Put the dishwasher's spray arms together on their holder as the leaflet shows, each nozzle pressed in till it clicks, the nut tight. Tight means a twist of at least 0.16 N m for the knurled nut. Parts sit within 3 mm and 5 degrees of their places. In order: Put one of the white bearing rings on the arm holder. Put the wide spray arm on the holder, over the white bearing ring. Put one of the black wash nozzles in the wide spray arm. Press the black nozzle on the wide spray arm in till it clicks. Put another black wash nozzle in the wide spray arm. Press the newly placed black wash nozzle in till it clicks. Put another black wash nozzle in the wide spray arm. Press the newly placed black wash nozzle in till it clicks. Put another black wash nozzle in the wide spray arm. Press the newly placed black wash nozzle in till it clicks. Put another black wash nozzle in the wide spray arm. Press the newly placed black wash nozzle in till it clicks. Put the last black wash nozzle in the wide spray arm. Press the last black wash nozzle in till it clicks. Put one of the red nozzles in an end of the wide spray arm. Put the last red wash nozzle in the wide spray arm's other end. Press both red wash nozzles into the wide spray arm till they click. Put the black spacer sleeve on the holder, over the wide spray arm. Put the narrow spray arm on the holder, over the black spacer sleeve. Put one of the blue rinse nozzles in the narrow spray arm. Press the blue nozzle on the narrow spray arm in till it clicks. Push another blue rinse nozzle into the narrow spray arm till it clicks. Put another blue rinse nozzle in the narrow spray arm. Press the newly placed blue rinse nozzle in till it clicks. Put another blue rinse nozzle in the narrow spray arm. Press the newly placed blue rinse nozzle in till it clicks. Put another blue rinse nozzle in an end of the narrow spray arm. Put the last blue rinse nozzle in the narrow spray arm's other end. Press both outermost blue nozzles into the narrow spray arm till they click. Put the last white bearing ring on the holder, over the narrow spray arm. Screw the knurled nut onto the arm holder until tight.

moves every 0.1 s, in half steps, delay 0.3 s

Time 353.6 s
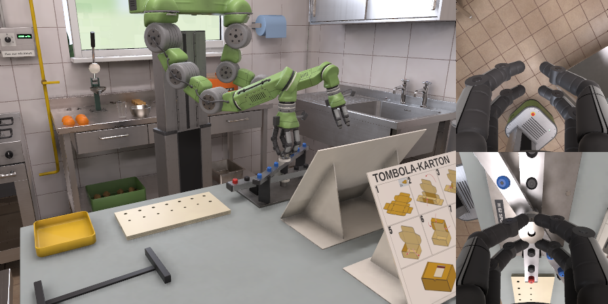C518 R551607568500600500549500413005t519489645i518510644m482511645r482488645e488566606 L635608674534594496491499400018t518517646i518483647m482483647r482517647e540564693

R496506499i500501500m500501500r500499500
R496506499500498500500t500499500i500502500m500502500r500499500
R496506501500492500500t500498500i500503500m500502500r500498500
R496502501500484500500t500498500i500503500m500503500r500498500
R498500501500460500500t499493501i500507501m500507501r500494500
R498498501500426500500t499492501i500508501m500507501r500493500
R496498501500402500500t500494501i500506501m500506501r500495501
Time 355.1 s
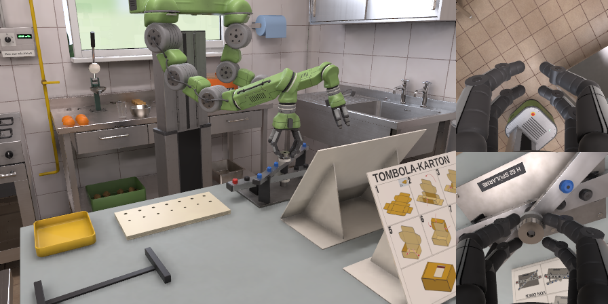C518 R551608568500600499594500533027t519478646i518522646m482522647r482478646e487564607 L635608674533594496491499400018t518517646i518483647m482483647r482517647e540564694

R496498501500392500500
R496498501500392500500
R496498499500392500500
R498500499500392500500
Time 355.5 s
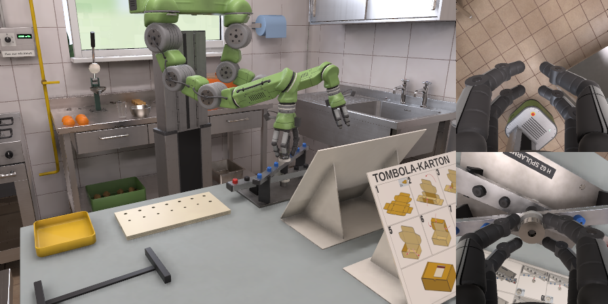C518 R551607568500600500551500586027t519478646i518522646m482522647r482478646e486561607 L635608674533594496491499400018t518517646i518483647m482483647r482517647e540564694

R498500501500392500500
R496498501500394500500
R496498501500394500500
R498498501500392500500
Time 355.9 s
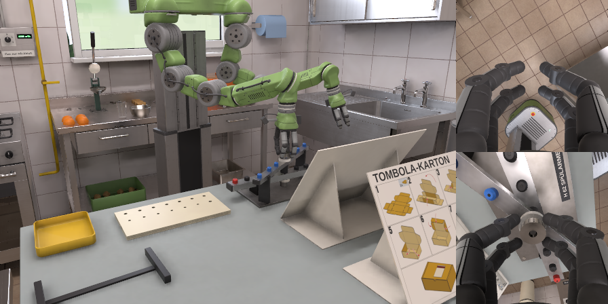C518 R551608568500600500465500594027t519478646i518522646m482522647r482478646e486558607 L635608674533594496491499400018t518517646i518483647m482483647r482517647e540564694

R498498501500392500500
R496498501500392500500
R496498499500392500500
R496498499500392500500
